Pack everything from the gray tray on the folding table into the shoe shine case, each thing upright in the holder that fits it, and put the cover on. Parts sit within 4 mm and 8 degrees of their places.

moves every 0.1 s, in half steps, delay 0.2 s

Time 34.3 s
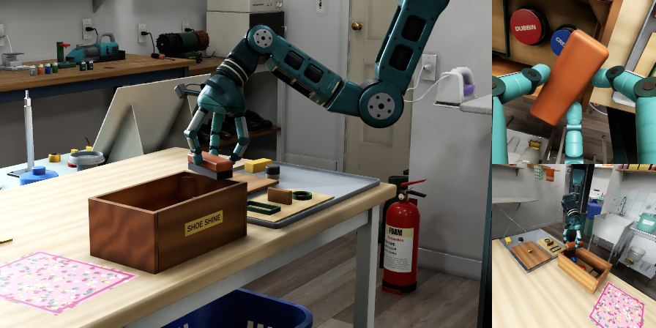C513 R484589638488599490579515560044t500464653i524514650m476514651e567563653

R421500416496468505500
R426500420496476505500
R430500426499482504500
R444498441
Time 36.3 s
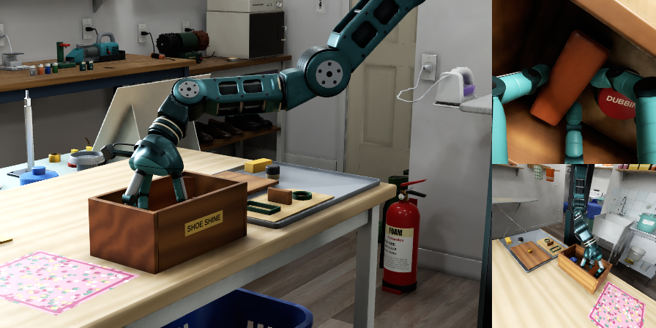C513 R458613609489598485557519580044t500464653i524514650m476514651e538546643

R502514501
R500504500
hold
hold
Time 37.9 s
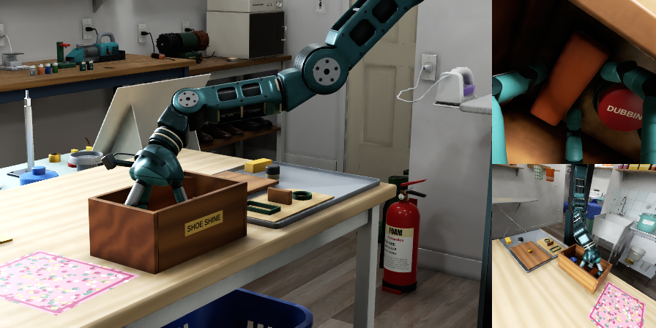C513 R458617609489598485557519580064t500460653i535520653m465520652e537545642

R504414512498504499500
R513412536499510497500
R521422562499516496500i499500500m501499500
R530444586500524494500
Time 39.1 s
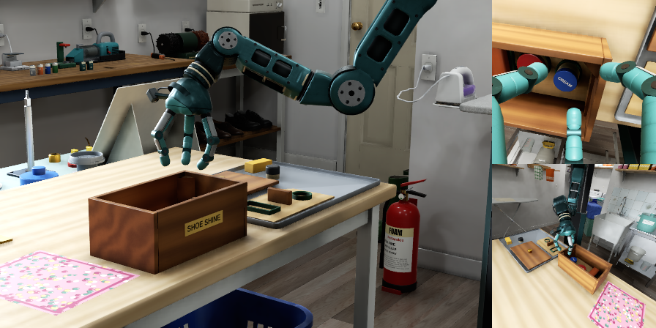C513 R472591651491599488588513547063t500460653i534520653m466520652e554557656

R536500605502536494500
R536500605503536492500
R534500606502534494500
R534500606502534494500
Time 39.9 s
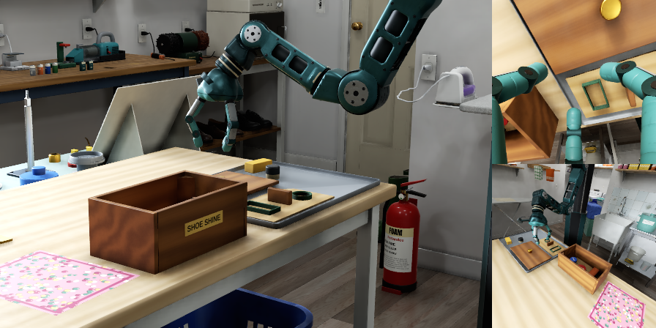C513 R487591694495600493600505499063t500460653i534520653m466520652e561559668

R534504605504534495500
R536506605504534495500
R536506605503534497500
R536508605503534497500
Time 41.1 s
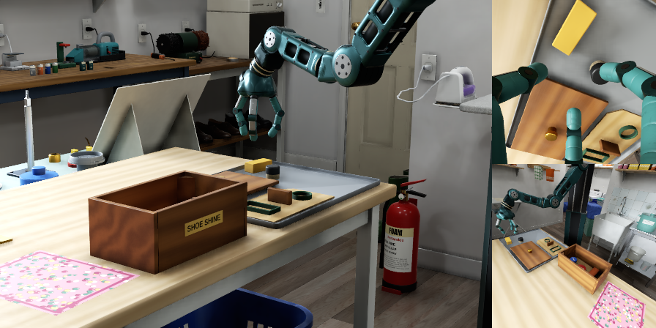C513 R509599759500600499575499433063t500460653i534520653m466520652e561549694

R505544516
R500526500
hold
R499502497502500501500
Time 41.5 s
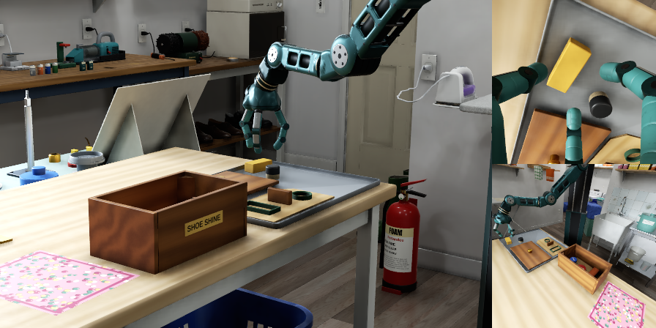C513 R512609767500600499572499430063t500460653i534520653m466520652e561544700

hold
hold
R500510500
R500524500
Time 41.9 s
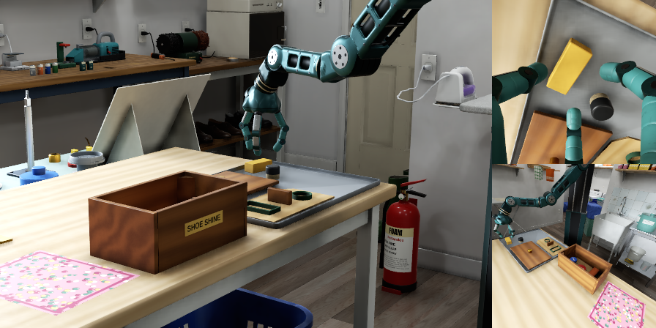C513 R511610766500600500572500430063t500460653i534520653m466520652e561544700

R500536500
R500538500t500503500i497498500m502499500
R501532498i496498499
R501524498t500506499i492495498m507496499
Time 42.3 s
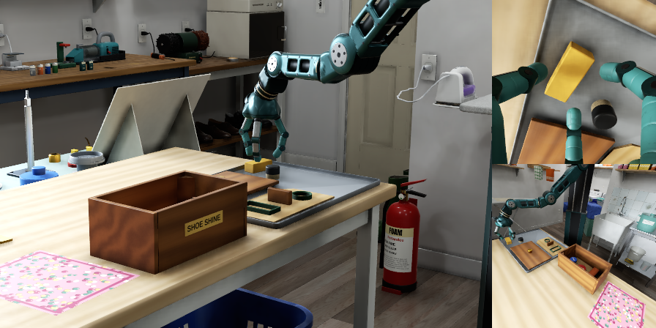C513 R511615766500600500572500430062t500460653i534520653m466520652e560543701

Rt500501500i499499500m501500500
R500504500t500504499i496498499m504498499
Rt500500501i502501501m499500501
Rt500505500i496498500m504498500
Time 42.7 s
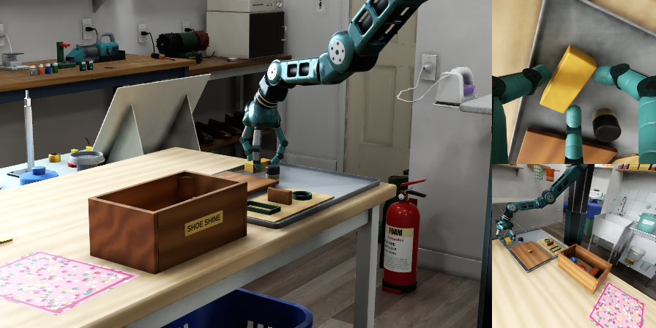C513 R512619766500600500572500430052t500465652i529517652m470517652e560542702

Rt500509501i492496501m508495501
Rt500503499i497498499m503498499
Rt500505498i494496498m506496498
Rt500508496i490494495m509495495
Rt500509497
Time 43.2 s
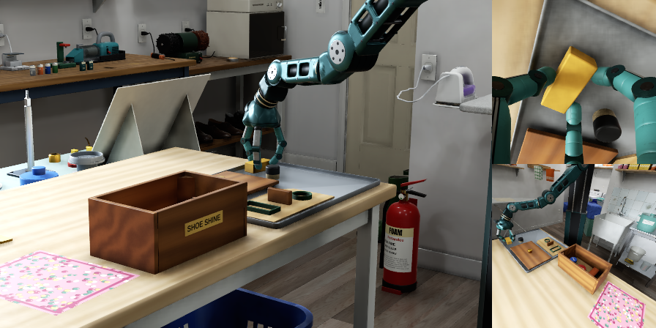C513 R511619766500600500572500430043t500469653i525515653m474515653e560542702

Rt500510497i492495497m508495497
Ri494496498m506496499
Rm505496499
Ri495496498m505496499
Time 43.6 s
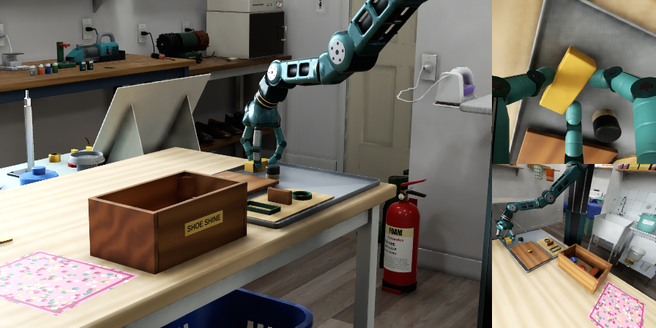C513 R512619766500600500572500430038t500469652i522513651m477513650e560542702

Ri495495498m505496498
R499488497i495495498m504495498
R498470493500498500500i495495498m504495498
R499458477500490500500i495494498m504495498
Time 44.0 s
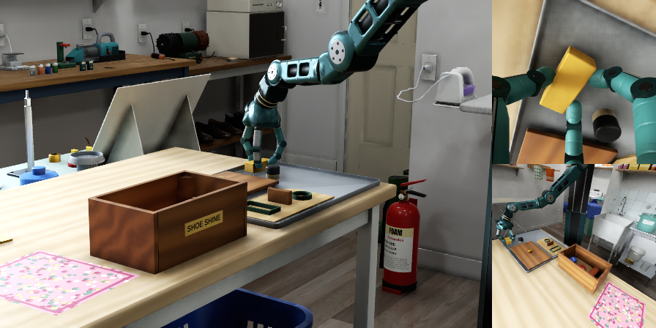C513 R512619766500600500572500430038t500469652i522513651m478513651e560542702

R500456449500478500500i496494498m504495498
R500462430500468500500i496494498m504494498
R499474428500462500500i496494498m504494498
R500484430498460499500i496493498m503494498
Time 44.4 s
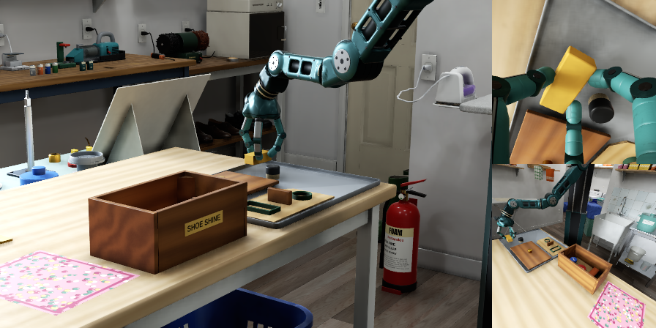C513 R511613763500600500575500434038t500469652i522513651m478513651e563548696

R499490434498458499500i496493498m503494498
R499492434498460499500i497493498m503494498
R498492432498460499500i497493498m503494498
R498494430500460500500i497493498m503494498
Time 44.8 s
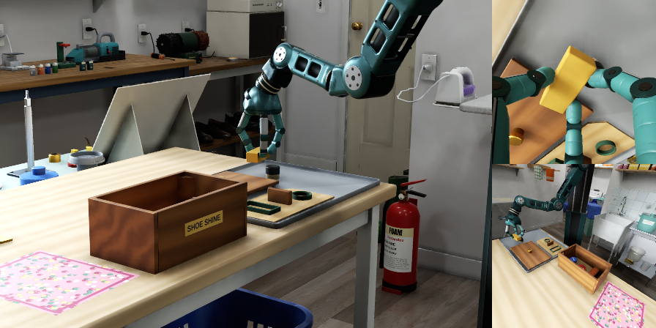C513 R511608747500600501591500459038t500469652i522513651m478513651e567555687

R500496432500460500500i497493498m502494498
R500498432498460499500i497493498m502493498
R500498432498460499500i498493498m502493498
R500500432498460499500i498493498m502493498
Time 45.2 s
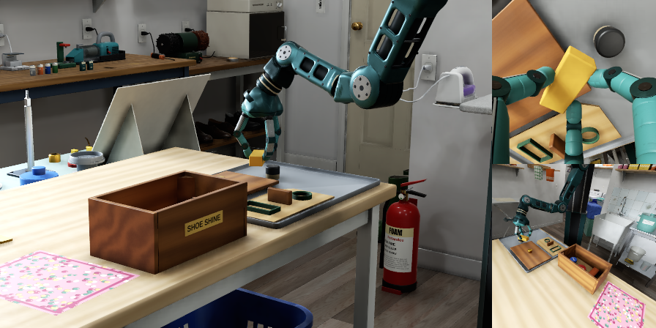C513 R511607733500600501599500487038t500469652i522513651m478513651e570559680

R500500430498460499500i498493498m502493498
R500500432500460500500i498493498m501493498
R498500432500460500500i498493499m501493499
R500502432498460499500i498493499m501493499
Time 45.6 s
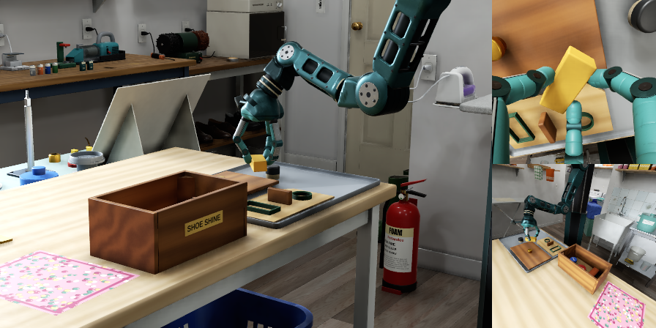C513 R511606719500600500599500516038t500469652i522513651m478513651e573561674

R498500432498460499500i498493498m501493499
R500502430498460499500i497492498m502493499
R500500432498460499500i497492498m502493499
R500502432498462499500i498493498m502493498
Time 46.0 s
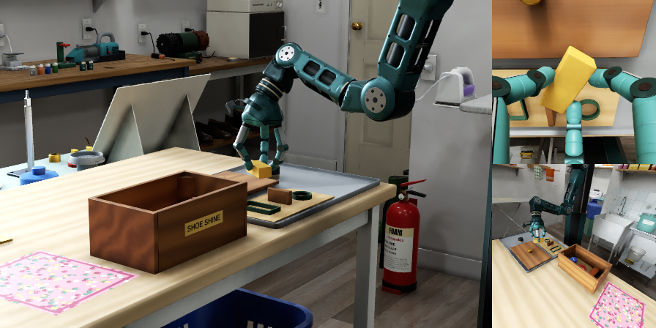C513 R511607705500600501590500543039t500469652i522513652m477513651e574563669

R498502432500460500500i498493498m502493498
R499504428500462500500i498493498m502493498
R500504424498464499500i498493498m501493498
R500508430498472499500i498493498m501493498
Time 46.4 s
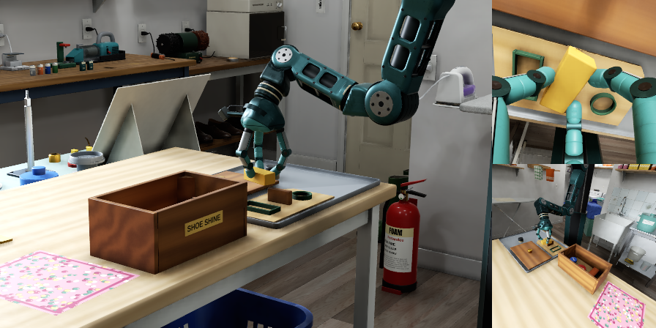C513 R511607691500600501575500567039t500469652i522513651m477513651e576564665

R500512445499482502500t500511496i498493498m501493498
R501512466i498493498m501493499
R501506485i498493498m501493499
R499502497498500499500i498493498m501493499
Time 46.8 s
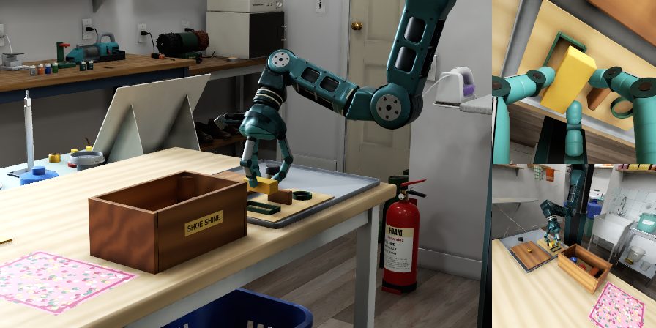C513 R511609677500600501559500580039t500469652i522513651m477513651e578565660

Ri498493499m502493499
Ri498493499m502493499
R500508500i497493498m502493498
R497522501i497492498m502493499
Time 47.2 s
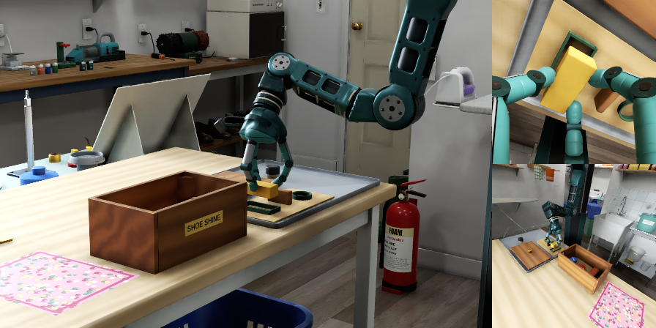C513 R510610675500600500559500581039t500469652i522513651m477513651e578565660

R497530501i497492498m502493499
R498530499i497493498m501493499
R500526500i498493498m502493498
R500524500i498493498m502493498
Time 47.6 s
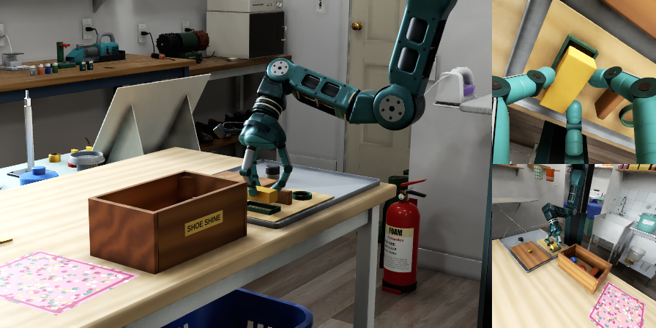C513 R510613675500600500559500581039t500469652i522513651m477513652e578565660

R502518501i498493498m502493498
Ri497493498m501493498
Ri497493498m501493498
Ri497493498m501493499
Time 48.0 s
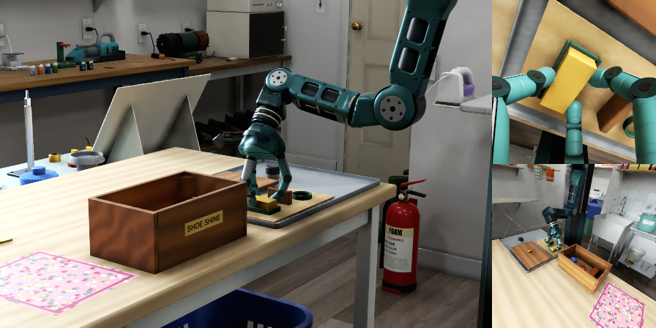C513 R510618675500600500559500581038t500469652i522513651m477513651e579565659

Ri497493498m501493499
Rt500505498i499496499m501496499
Rt500499500i499500500m500500499
Ri501501500m499500500
Rt500499500i502501500m498501500
Rt500499500i503501500m498501500
Rt500498500i503502500m497502500
Rt500495500i507504501m493504501
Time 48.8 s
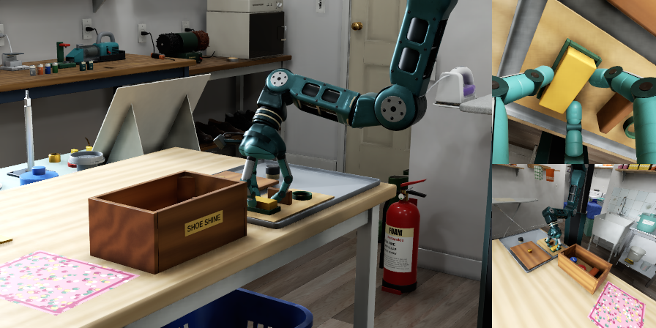C513 R510618675500600500559500581042t500467652i524514651m476514651e579565659

Rt500496500
Rt500499500i505503501
hold
R498490499
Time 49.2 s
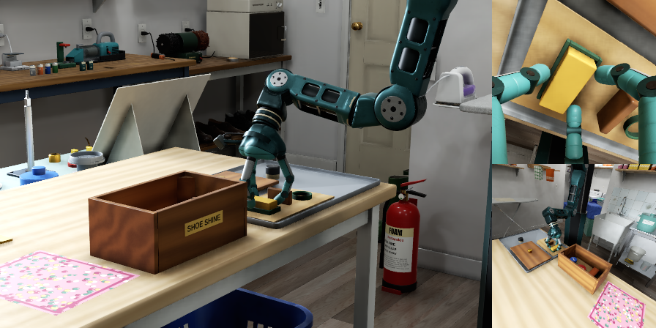C513 R510618675500600500559500581054t500462652i530517652m470517652e579565659

R498470499
R501458522500502500500m499501500
R508460558500506500500
R511472592500510500500i499499500m500500501
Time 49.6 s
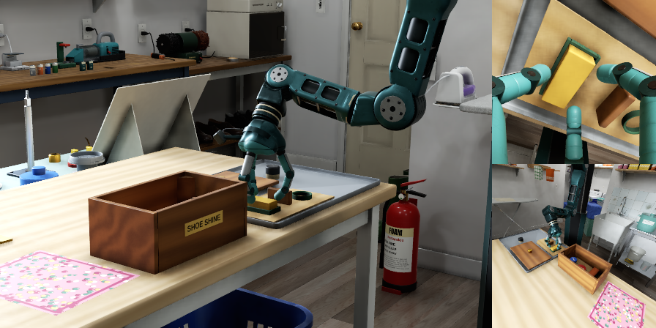C513 R510615676500600500559500581056t500463652i531518653m469518652e579565660

R512486609500512500500t500504499i495497498m505497499
R514496615501514498500t500502500i498499500m501499500
R514498615501514498500i498499500m502499500
R514498615501514498500t500504499i495497499m505497499
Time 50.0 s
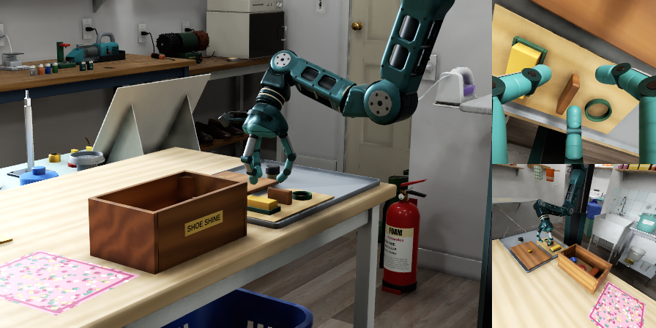C513 R512610694499600499564501576051t500465652i529517652m471517652e575564666

R514500615502514501500t500501500i499499500m501499500
R514500615502516501500t500504499i495497499m505497499
R512500614502516501500t500499501i503502501m498501501
R512498614501514498500
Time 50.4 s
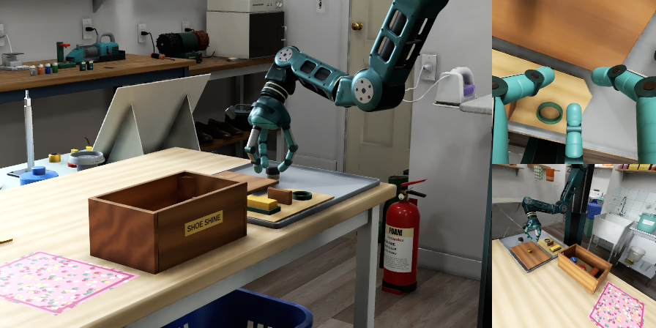C513 R515610718500600499572501570046t500468652i526515652m473515652e570559678

R512500608501512498500
R511500592502510501500
R509500566502506501500
R506498540
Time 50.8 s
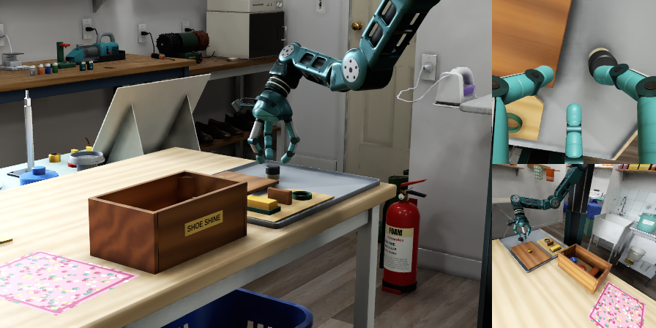C513 R518610740500600499578500562049t500467652i528516652m472516652e566551694

hold
hold
hold
hold
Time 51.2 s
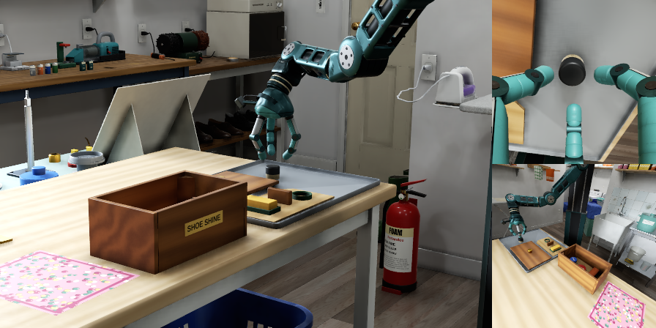C513 R519610748500600500579500561049t500467652i529517652m472516652e565545702

hold
R500512500
R500524500
R498534499
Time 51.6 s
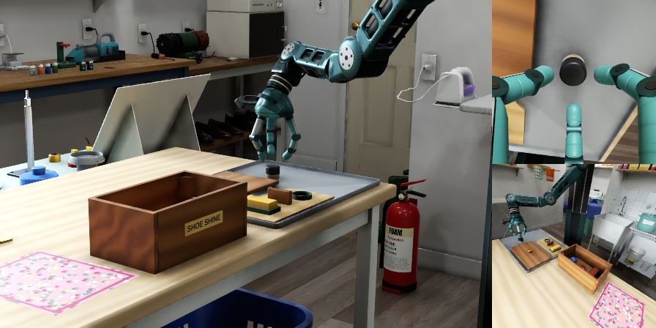C513 R519610748500600500579500561049t500467652i529517652m472516652e565545701

R498536499t500503500i498499500m502499500
R498532499t500503499i497498499m503498499
R500522500t500506499i493496498m508496498
R500510500t500500501i500500501m501500500
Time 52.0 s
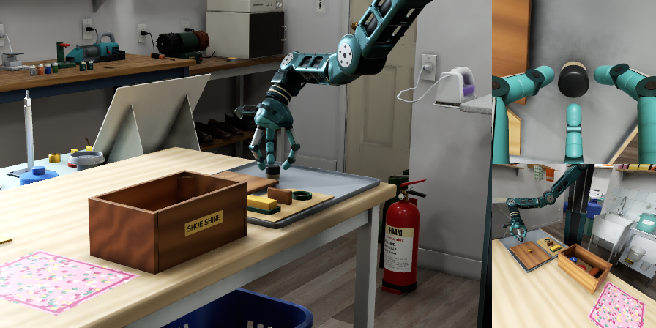C513 R518617748500600500579500561047t500468652i528516652m472516652e564544703

Rt500503499i497498499m503498499
R500500500t500499500i501501501m498501501
Rt500503500i498499500m501500501
Rt500503501i497499501m502499501
Rm503498500
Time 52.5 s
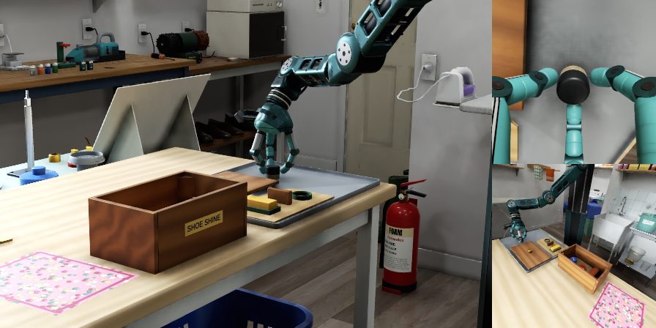C513 R518619748500600500579500561039t500472652i524514652m476514651e564543703

Rt500505500i496498500m504498500
Rt500505500i496497500m504498500
Rt500501500i496497500m500500501
Rt500503498i496497498m504498498
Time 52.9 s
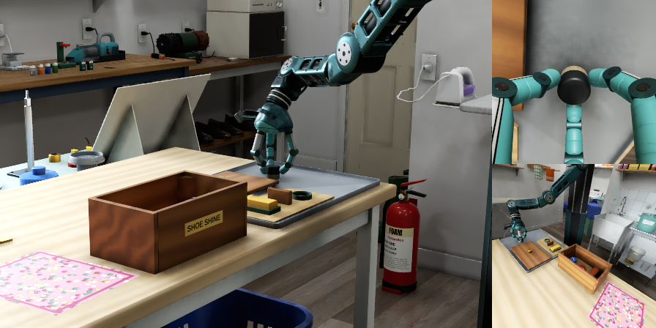C513 R518619748500600500579500561034t500475653i522513653m478513652e564543703

Rt500507496i491495495m509495495
Rt500509496i490494494m511493494
Rt500507497i492495496m508495496
hold
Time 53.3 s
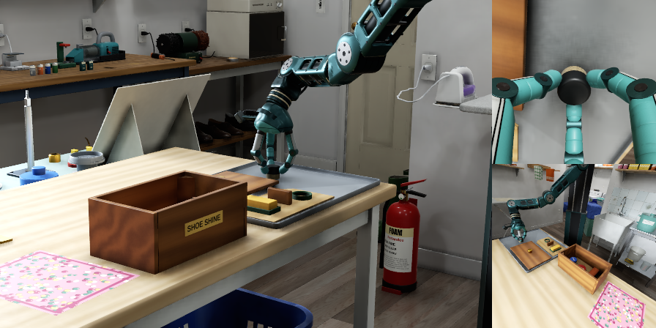C513 R518619748500600500579500561030t500477652i520512652m479512652e564543703

Rt500507498m508495497
hold
R500496500i491495496m509495496
R501484496m510494496
R505470485t500508497
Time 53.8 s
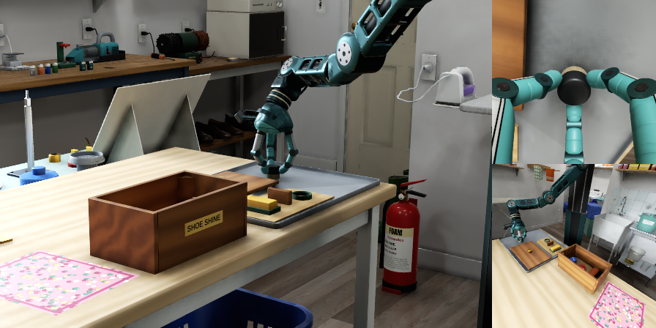C513 R518619748500600500579500561030t500477652i520512652m479512652e564543703

R513464454500498500500i490495496
R523464421500494500500
R531472396500492500500t500509496i489494495m511493495
R533482389500492500500
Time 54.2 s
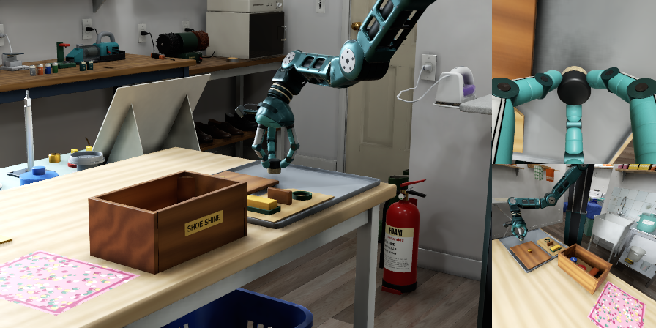C513 R519614744500600500579500561030t500477652i520512652m479512652e567548698

R535490385498492499500
R534494387498490499500m512493495
R533498391498490499500
R532500399498492499500
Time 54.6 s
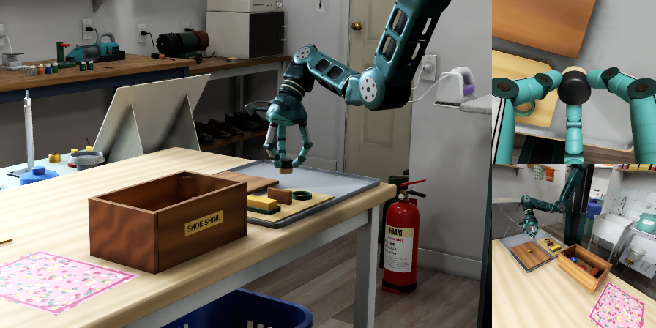C513 R525610725499600501576500565030t500477652i520512652m479512652e576560679

R525500420
R517500444
R507500473
hold
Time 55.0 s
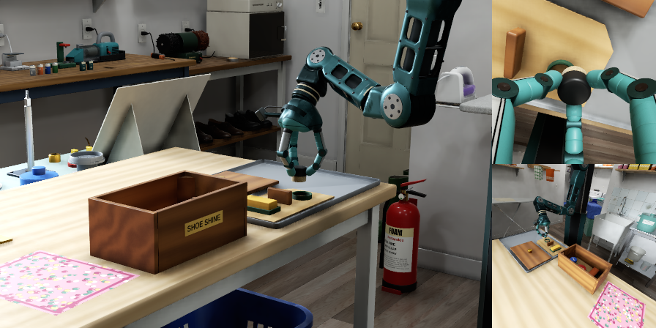C513 R532609702499600500572500569030t500477652i520512652m480512652e585565663

R499502502
hold
hold
hold
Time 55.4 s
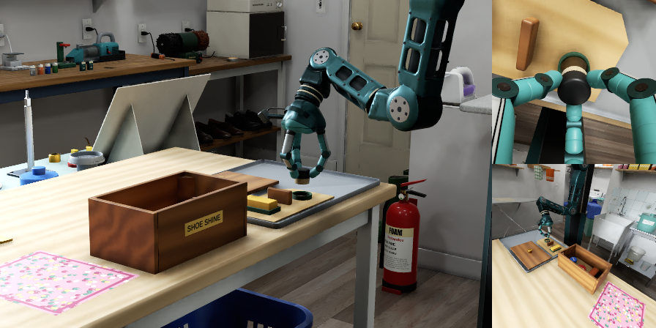C513 R533609699500600500572500569030t500477652i520512652m480512652e586566661

R501514498
R501530498
R501534498501498498500
R501528498
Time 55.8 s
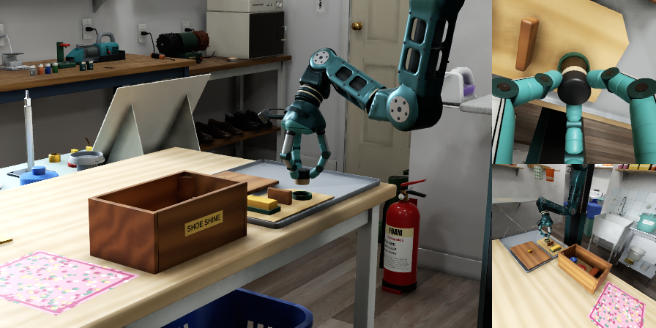C513 R533610698500600500572501569030t500477652i520512652m480512652e586566661

R500524500502500501500
R500520500
R500512500
hold
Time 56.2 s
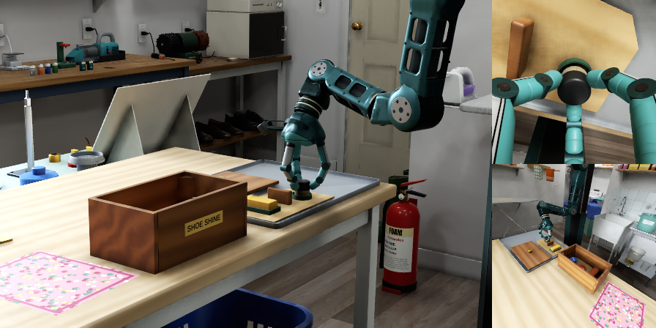C513 R533616698500600500572500570030t500477652i520512652m480512652e587566660

hold
Rt500507498i491495497m509495496
Rt500502499i497498499m503498499
Rt500499500i501500500m499500500
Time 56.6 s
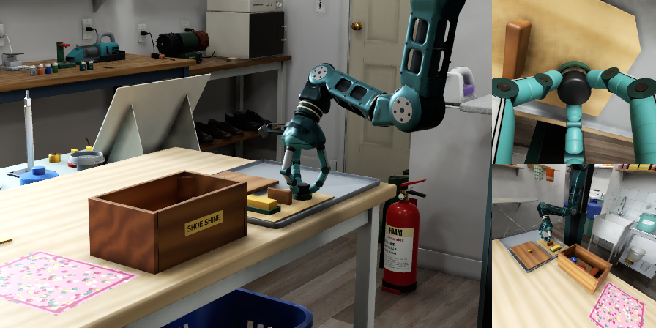C513 R533618698500600500572500570030t500477652i520512652m480512652e587566659

Rt500499500m499501500
R500502500t500498500i501501500m498501500
Rt500498500i502501500m498501500
Rt500495500i504503500m496502500
hold
